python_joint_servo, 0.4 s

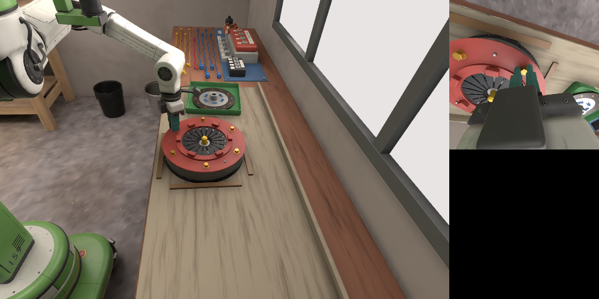R joints -101 95 115 110 -86 -65 139, 584 296 114, 0 0 -100, -52 85 0, 13. Torso joints 542. Base. Camera 734 -451 696, 4 73 -68, 100 0 6
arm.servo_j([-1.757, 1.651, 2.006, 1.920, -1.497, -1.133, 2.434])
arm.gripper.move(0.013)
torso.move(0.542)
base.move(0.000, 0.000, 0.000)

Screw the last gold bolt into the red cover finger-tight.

arm.servo_j([-1.755, 1.654, 2.008, 1.919, -1.500, -1.131, 2.833])
arm.gripper.move(0.023)
